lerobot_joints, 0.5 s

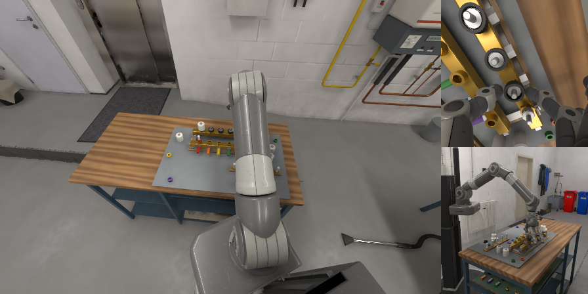R joints 17 53 -13 76 -4 62 9, 664 -277 102, 0 0 -100, 53 -85 0, 37, tips 0 -32 175, 30 115 164, 0 28 177, -30 116 164. Torso joints 837. Base. Head -22 51. Camera 10 127 861, 59 -24 -77, -38 -92 0
{"j1.pos": 16.8, "j2.pos": 52.9, "j3.pos": -12.8, "j4.pos": 75.6, "j5.pos": -3.9, "j6.pos": 61.9, "j7.pos": 8.8, "grip.pos": 24, "thumb_x.pos": 0.0, "thumb_y.pos": -31.8, "thumb_z.pos": 175.4, "index_x.pos": 30.3, "index_y.pos": 114.5, "index_z.pos": 164.4, "middle_x.pos": 0.0, "middle_y.pos": 28.3, "middle_z.pos": 176.9, "ring_x.pos": -30.3, "ring_y.pos": 115.6, "ring_z.pos": 164.1, "t1.pos": 836.9, "forward.pos": 0.0, "left.pos": 0.0, "turn_left.pos": 0.0, "pan.pos": -22.4, "tilt.pos": 50.7}

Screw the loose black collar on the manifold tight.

{"j1.pos": 25.9, "j2.pos": 52.3, "j3.pos": 2.2, "j4.pos": 75.6, "j5.pos": -18.6, "j6.pos": 61.0, "j7.pos": -46.8, "grip.pos": 22, "thumb_x.pos": 0.0, "thumb_y.pos": -29.2, "thumb_z.pos": 175.5, "index_x.pos": 30.3, "index_y.pos": 124.5, "index_z.pos": 156.6, "middle_x.pos": 0.0, "middle_y.pos": 27.7, "middle_z.pos": 178.1, "ring_x.pos": -30.3, "ring_y.pos": 124.8, "ring_z.pos": 156.5, "t1.pos": 836.8, "forward.pos": 0.2, "left.pos": 0.0, "turn_left.pos": 0.0, "pan.pos": -22.3, "tilt.pos": 50.7}
